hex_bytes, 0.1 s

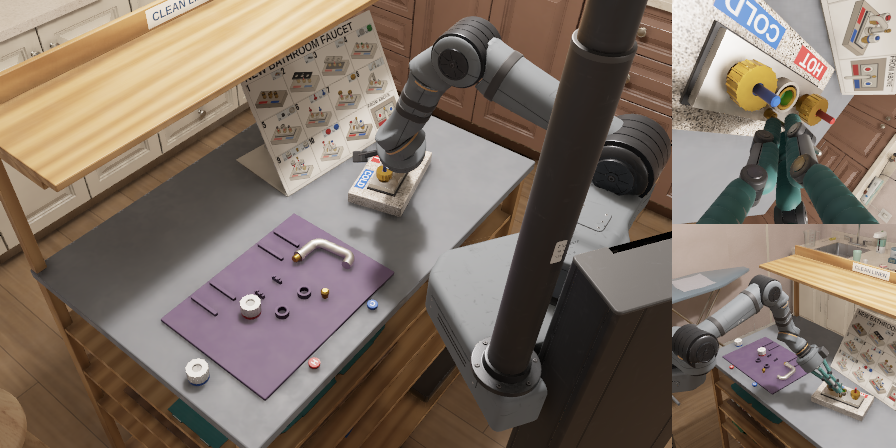R 156 986 1229, 12 73 68, -80 -34 50, 6. Base. Camera 1072, 0 70 72, 100 0 0

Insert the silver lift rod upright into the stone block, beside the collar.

800800800800800800FFC800800800
